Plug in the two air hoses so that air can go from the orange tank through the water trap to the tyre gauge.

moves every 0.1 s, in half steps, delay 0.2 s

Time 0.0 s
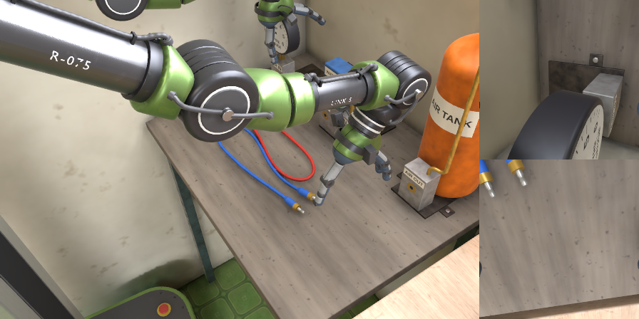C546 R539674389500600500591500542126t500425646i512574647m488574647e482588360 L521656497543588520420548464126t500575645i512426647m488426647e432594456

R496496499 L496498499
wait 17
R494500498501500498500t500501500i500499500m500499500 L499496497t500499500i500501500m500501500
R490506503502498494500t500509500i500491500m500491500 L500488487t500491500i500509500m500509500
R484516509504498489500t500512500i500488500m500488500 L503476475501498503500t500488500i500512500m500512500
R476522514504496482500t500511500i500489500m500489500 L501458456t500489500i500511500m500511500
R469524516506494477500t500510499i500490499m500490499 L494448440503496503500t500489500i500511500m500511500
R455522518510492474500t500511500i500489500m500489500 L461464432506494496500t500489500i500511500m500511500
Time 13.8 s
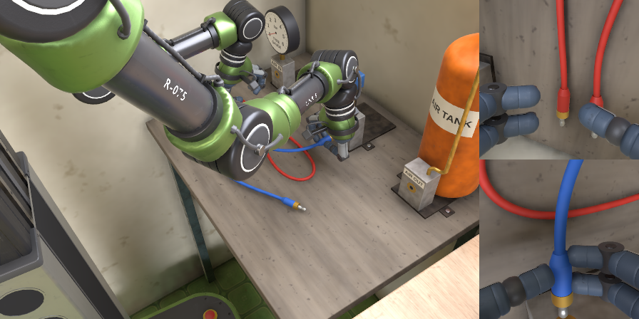C546 R532689435480590539452456576008t500489625i512514631m488514631e487606359 L488683477520594529419532452028t500523630i512478630m488478630e418618424

R516498508500498500500
R516498508
R518496509
R518496509
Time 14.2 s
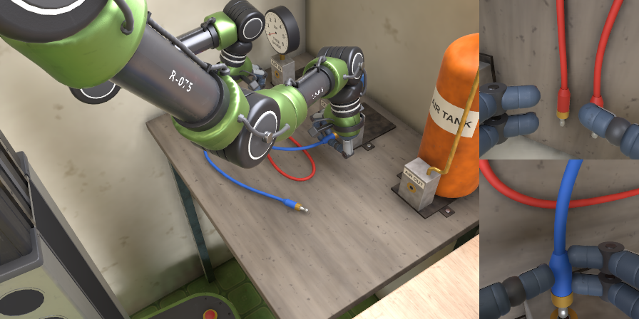C546 R535689437479590538451457575008t500489625i512514631m488514631e490603363 L488683477520594529419532452028t500523630i512478630m488478630e418618424

R520494509
R524492511t500515491i500483489m500483490
R526492512t500517488i500481487m500481488
R525494513t500519486i500479486m500480486
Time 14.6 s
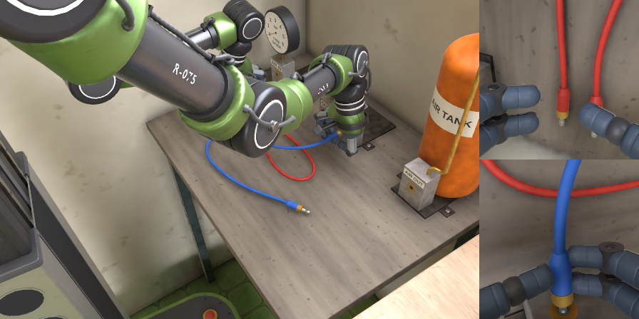C546 R537689438479590538450456575008t500489625i512514631m488514631e493601365 L488683477520594529419533452028t500523630i512478630m488478630e418618424

R529492515
R529490515i500480486
hold
hold
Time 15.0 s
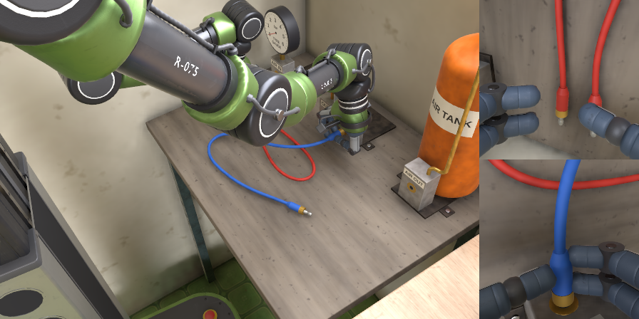C546 R538689439478590537450457575007t500490624i512514631m488514631e495598368 L487683477521594529419533452028t500523630i512478630m488478630e418618424

hold
hold
hold
R512492507
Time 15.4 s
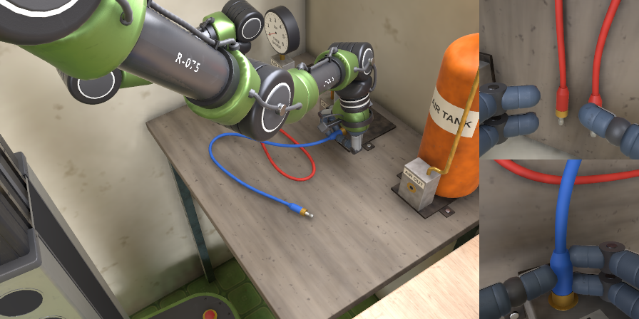C546 R539689439478590537450457575007t500490624i512514631m488514631e495598368 L488683477520594529419533452028t500523630i512478630m488478630e418618424

R508492503
R502494501
R497494497
R495496496
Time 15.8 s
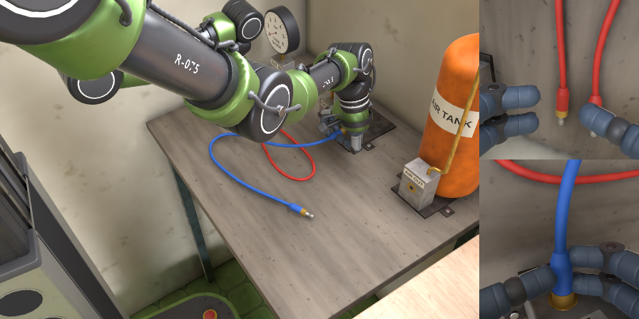C546 R539689439479590538450457575007t500490624i512514631m488514631e494599367 L488683477520594529419533452028t500523630i512478630m488478630e418618424

R494496493
R494496493
hold
hold
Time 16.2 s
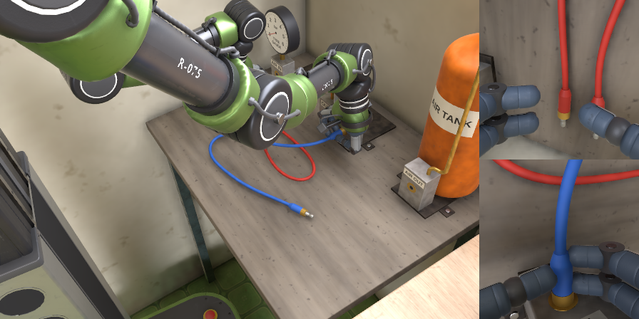C546 R538689439479590538450456575007t500490624i512514631m488514631e493600365 L489683477520594529419532452028t500523630i512478630m488478630e418618424

hold
Rt500509494i500489494m500489494
R495496496t500500499i500499500m500499500
Rt500499500i500501500m500501500
R498496495t500498500i500502500m500502500
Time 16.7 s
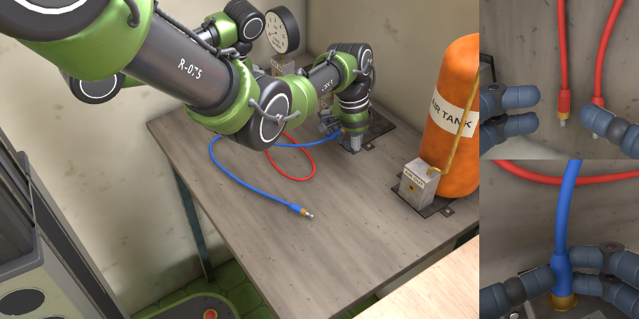C546 R538689439479590538451456575009t500489625i512514632m488514632e493600365 L488683477520594529419532452028t500523630i512478630m488478630e418618424

R496492492t500497500i500503499m500503499
R498482487t500491502i500509499m500509499
R494464475t500486503i500511499m500512499
R490448462500504500500t500488503m500509499
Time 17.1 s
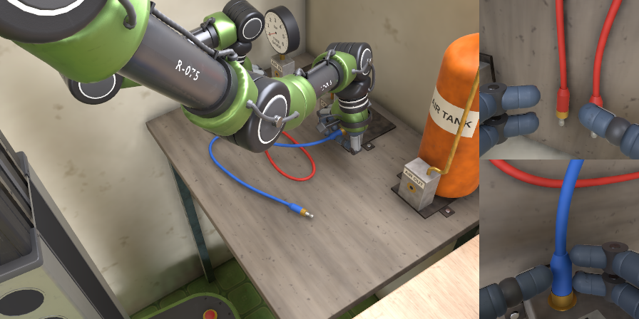C546 R538688438479590538451456575017t500485625i512518631m488518631e492601364 L488683477520594529419533452028t500523630i512478630m488478630e418618424

R479452446499516502500t500493503
R470464436499530502500t500497502m500501500
R465482434499542502500
R461494437499548502500
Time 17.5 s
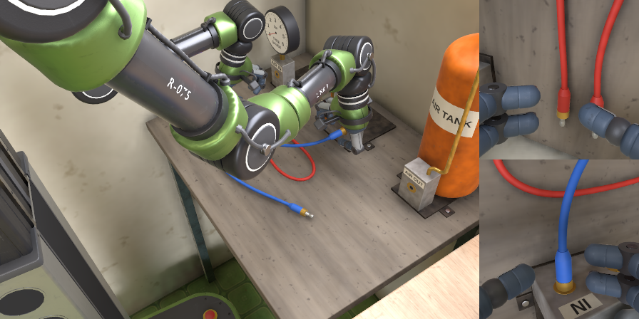C546 R536681431481590539456456579037t500473629i512527631m488527630e486608355 L488683477520594529419532452028t500523630i512478630m488478630e418618424

R463502439497550503500t500499500
R462506441495548502500
R464506442493548502500
R464506442494548500500
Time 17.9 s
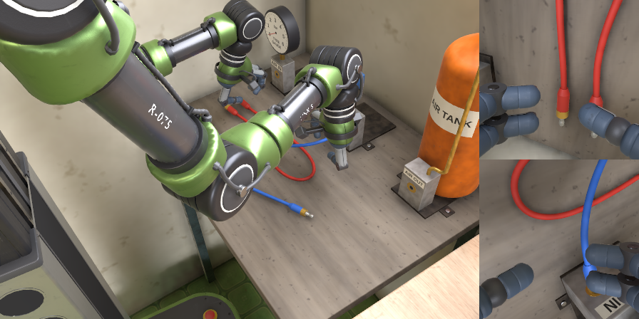C546 R530680421492590542481457588038t500472629i512527631m488527631e478613345 L488683477520594529419533452028t500523630i512478630m488478630e418618424

R462504441494548500500
R462504441492548499500
R461504443490548498500
R461506443488548498500
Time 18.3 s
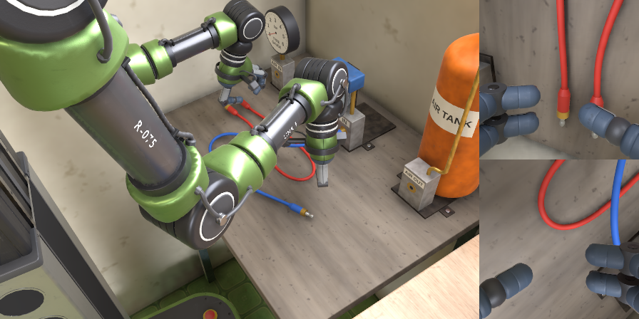C546 R524681411504592539506461592038t500472629i512527631m488527631e471616336 L488683477520594529419532452028t500523630i512478630m488478630e418618424

R463514444488548498500
R464520446486548497500
R468526452487544495500
R471526457487540495500
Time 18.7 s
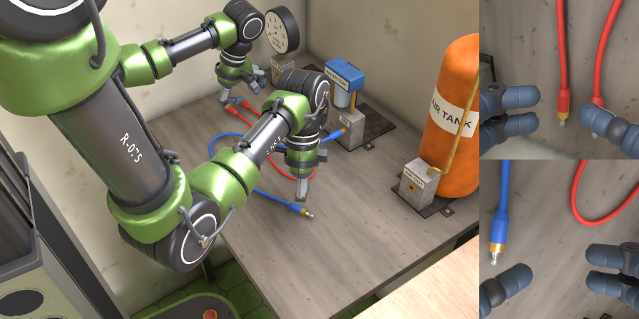C546 R518683402515594530532467589038t500472629i512527631m488527631e466618330 L488683477520594529419532452028t500523630i512478630m488478630e418618424

R475526463489534496500
R479522469491528497500
R483516477492522497500
R487510483494516498500
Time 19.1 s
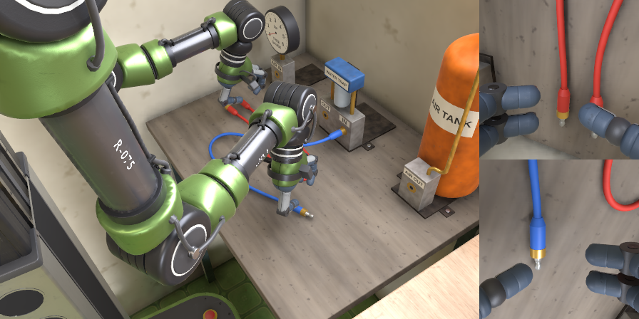C546 R514688395523596519549472582038t500472629i512527631m488527631e464618327 L488683477520594529419532452028t500523630i512478630m488478630e418618424

R491506488
hold
hold
hold
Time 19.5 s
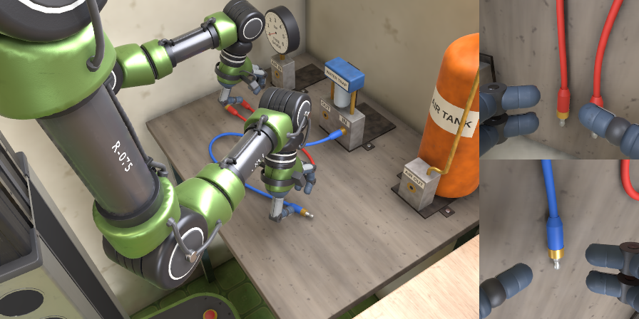C546 R513689393525596515555474579038t500472629i512527631m488527631e463618326 L488683477520594529419532452028t500523630i512478630m488478630e418618424

R498508506498502506500t500504500i500496500m500496500
R498518512497506509500t500505500i500495500m500495500
R498530516493508514500t500501500i500499500m500499500
R498536516492508516500t500507497i500495498m500495498
R500538513490506516500t500501500i500499500m500499500
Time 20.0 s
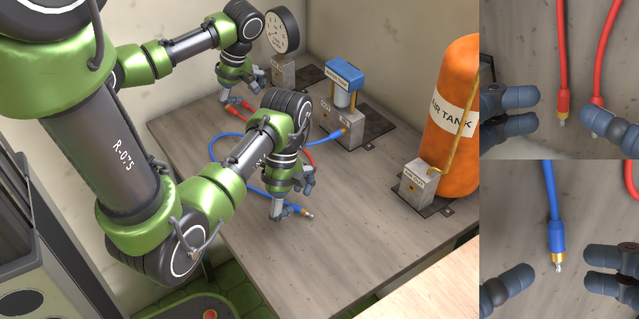C546 R512691394522597513557476579031t500475629i512524631m488524631e465618329 L488683477520594529419533452028t500523630i512478630m488478630e418618424

R499536508489504513500t500507497i500494498m500494498
R499532504490502511500t500499502i500500501m500500501
R498526499490500509500
R499520497492500505500t500497502
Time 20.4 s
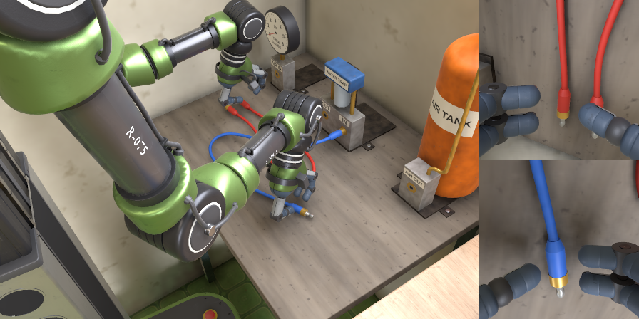C546 R512698396514599506561486578024t500480628i512521630m488520630e471616337 L488683477520594529419532452028t500523630i512478630m488478630e418618424

R500512500494500504500
R500508500
hold
Rt500498502
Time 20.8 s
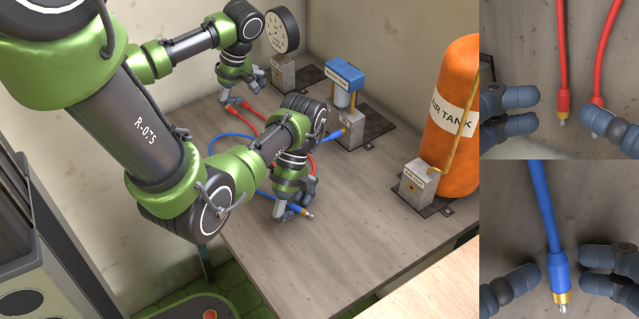C546 R512701396510599502562493578026t500479628i512522631m488522631e473615341 L488683477520594529419533452028t500523630i512478630m488478630e418618424

R499506497t500498502
hold
Rt500497503
Rt500503502i500495500m500495500
hold
Rt500503501i500495500m500495500
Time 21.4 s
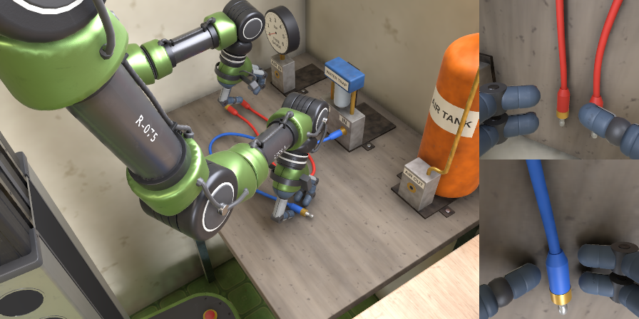C546 R512701396509600501562493578027t500478628i512522631m488522631e473615341 L488683477520594529419533452028t500523630i512478630m488478630e418618424

Rt500504501i500495500m500495500
Ri500495500m500495500
Rt500503501i500495500m500495500
Rt500501502i500495500m500495500
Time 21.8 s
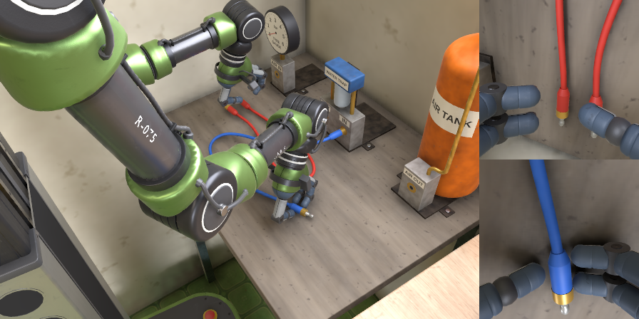C546 R512701396509600501562493578016t500483628i512516631m488515631e473615341 L488683477520594529419533452028t500523630i512478630m488478630e418618424

Rt500499501i500499499m500499499
Rt500508495i500493495m500493495
Rt500517488i500486491m500486491
Rt500523482i500481488m500481488
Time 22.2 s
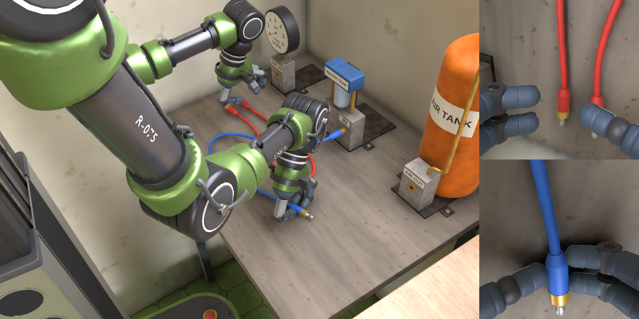C546 R512701396509600501562493578012t500484628i512513631m488513631e473615341 L488683477520594529419533452028t500523630i512478630m488478630e418618424

Rt500521485i500482489
R498496499503496499500
R498488499504492499500
R499478497510486497500
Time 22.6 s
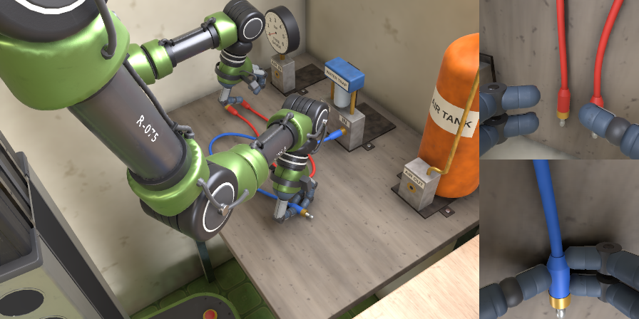C546 R512701396510600502562493578008t500487625i512512629m488512629e473615341 L488683477520594529419532452028t500523630i512478630m488478630e418618424

R499466497515480495500
R509462493517472494500
R526460488515464495500
R547466483511458498500
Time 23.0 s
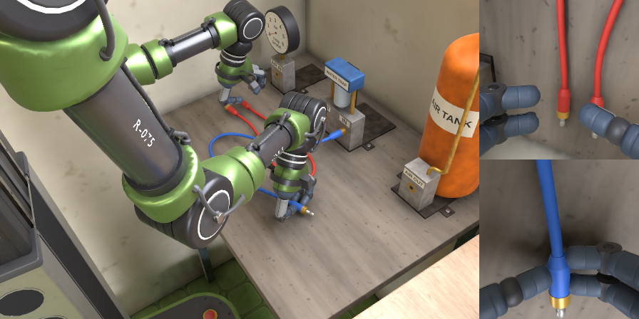C546 R512698396511599508555487583008t500487625i512512630m488512630e470617336 L488683477520594529419532452028t500523630i512478630m488478630e418618424

R564476481510454497500
R574486478508452496500
R578490480507452494500
R576490479504452495500
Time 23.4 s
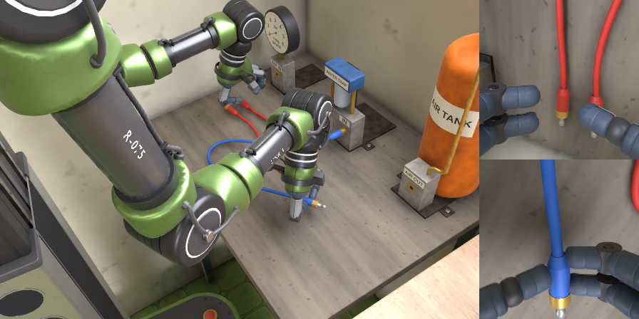C546 R520693394509598518533480592008t500487625i512512630m488512630e470617333 L488683477520594529419533452028t500523630i512478630m488478630e418618424

R576490479502450494500
R576490479500450494500
R575492481498450495500
R573492480493452495500
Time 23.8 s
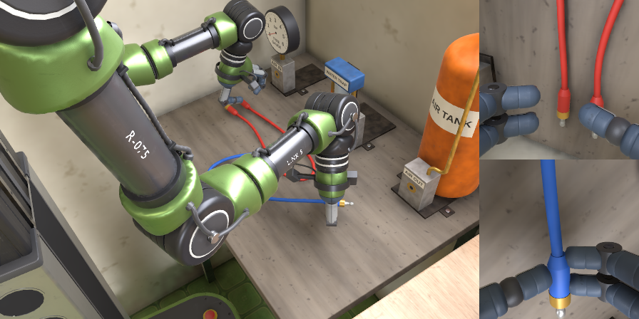C546 R534691391506597523505477597008t500487625i512512630m488512630e473617334 L488683477520594529419532452028t500523630i512478630m488478630e418618424

R573492482491452495500
R570492483489454494500
R565492485487456495500
R556494493486462497500
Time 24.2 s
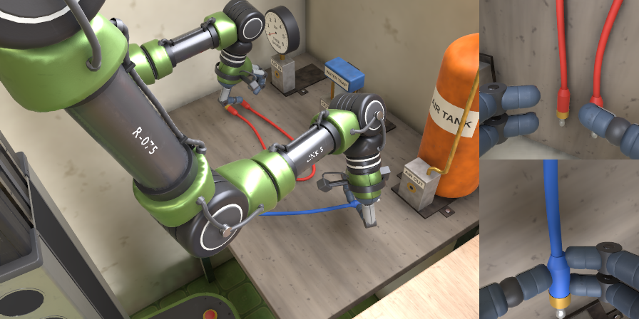C546 R546690388502598521477480595008t500487625i512512630m488512630e478615337 L488683477520594529419532452028t500523630i512478630m488478630e418618424

R546494502488468498500
R533496508491476497500
R524498509492482497500
R514498507494488498500
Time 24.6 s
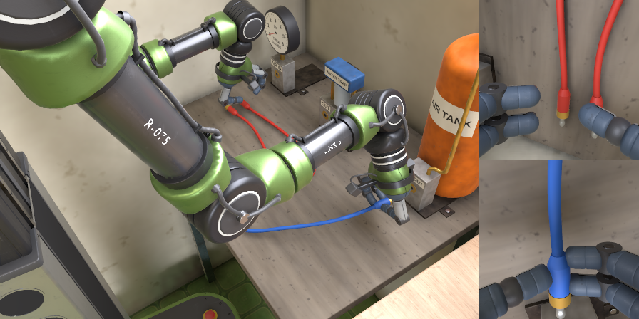C546 R556689387499599514456487589008t500487625i512512630m488512630e484613341 L488683477520594529419532452028t500523630i512478630m488478630e418618424

hold
hold
Ri500480487
Rm500480487
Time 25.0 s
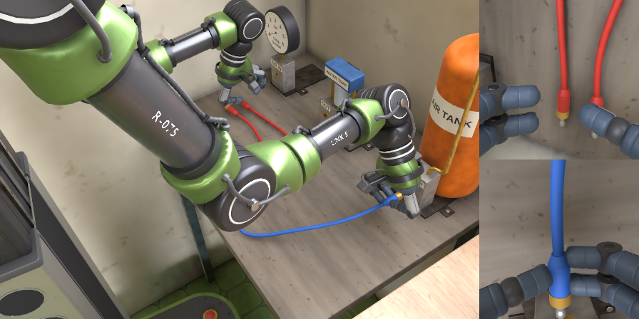C546 R559689388499599511450490586008t500488625i512513631m488512630e486612343 L488683477520594529419532452028t500523630i512478630m488478630e418618424

hold
hold
R504500501499496502500
R508500503499490504500
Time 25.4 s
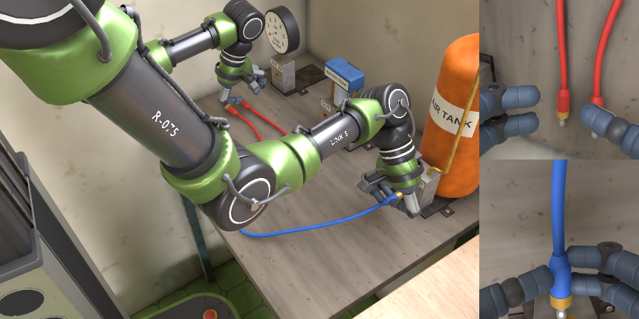C546 R559689388500599511450491586007t500489624i512513631m488513631e486612343 L488683477520594529419532452028t500523630i512478630m488478630e418618424

R511500504498488506500
R513500505498488506500
R515498506499492504500
R516498508
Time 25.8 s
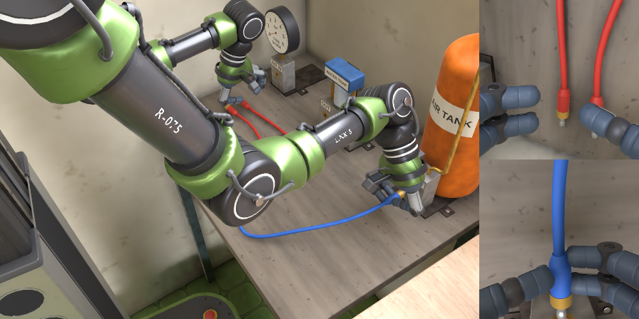C546 R560690389496599510446490583007t500489624i512513631m488513631e488611344 L488683477520594529419532452028t500523630i512478630m488478630e418618424

R516498508
R516498510
R517496511
R519494511
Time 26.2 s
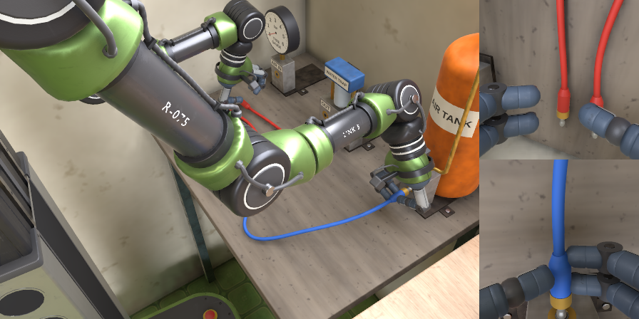C546 R563690390495599509444490582007t500489624i512513631m488513631e491609347 L488683477520594529419532452028t500523630i512478630m488478630e418618424

R523494513
R523494513
R525492513
R529490515
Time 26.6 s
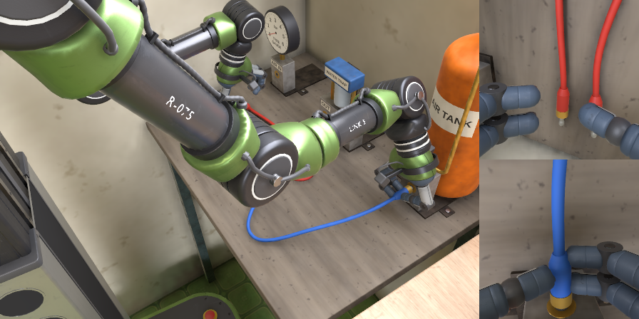C546 R565690392495599509444490582007t500489624i512513631m488513631e494607349 L488683477520594529419533452028t500523630i512478630m488478630e418618424

hold
R521492512
hold
hold
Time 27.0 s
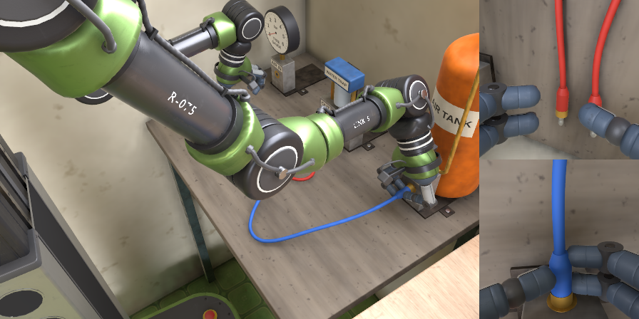C546 R566690392495599509444490582007t500489623i512513631m488513631e496606350 L488683477521594529419533452028t500523630i512478630m488478630e418618424

hold
R514492507
R507492505
R502494501
R498496499
R495496496
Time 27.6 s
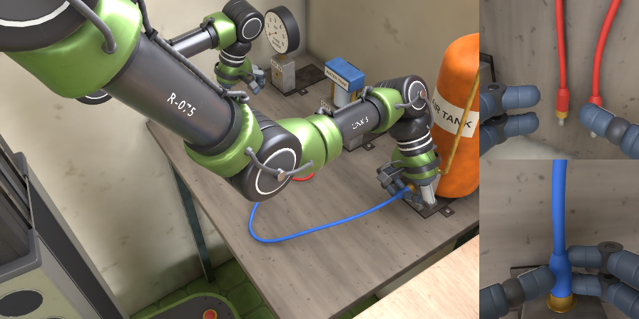C546 R566690392495599509444490582007t500489623i512513631m488513631e495607349 L488683477520594529419533452028t500523630i512478630m488478630e418618424

R493496495
hold
hold
hold
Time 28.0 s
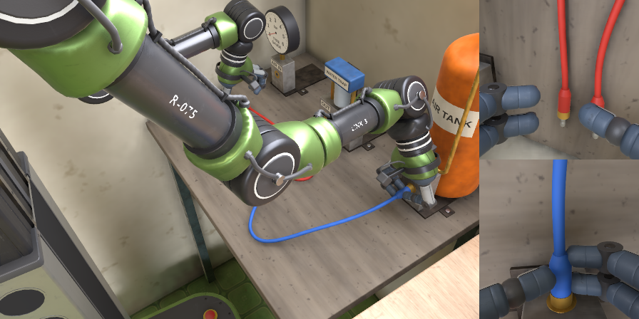C546 R566690392496599509444490582007t500489623i512513631m488513631e494608349 L488683477520594529419532452028t500523630i512478630m488478630e418618424

Rt500517489 L496504505499498502500
R496496499t500510495i500487491m500487491 L494512511497498503500
Rt500495503i500502497m500502497 L493518519495498507500
Rt500484505i500513499m500513499 L492522521493496506500
R497492497t500482505i500514499m500514499 L493526525493496508500
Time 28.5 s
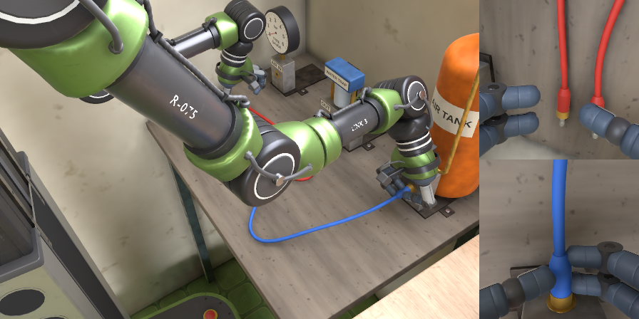C546 R566689392495599509444490582008t500489624i512513632m488513631e494608349 L488684478519594528419531451028t500523630i512478630m488478630e419618425

R496486494t500484504i500513501m500513501 L492530527493496508500
R491468488t500494501i500506500m500506500 L493530530492496510500
R483452483i500501500m500501500 L492530529492496510500
R465440474t500501500 L493528525492496510500
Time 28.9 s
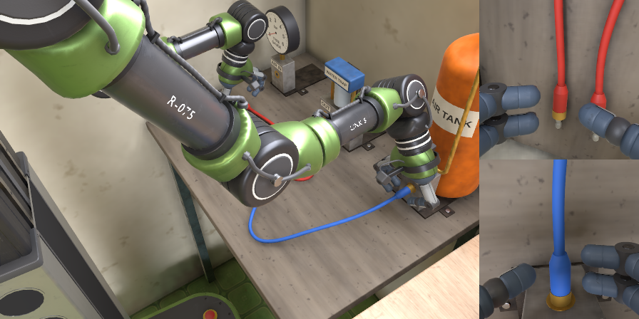C546 R565688392495599509444490582039t500471629i512527631m488527630e493608348 L487689482514596524418525448028t500523630i512478630m488478630e424617429

R442438466501502498500t500501500 L493528519493496508500
R421446460501504498500 L493528512493496508500
R408456456501506498500 L495526509493496506500
R407468457503508499500 L496524505496498505500
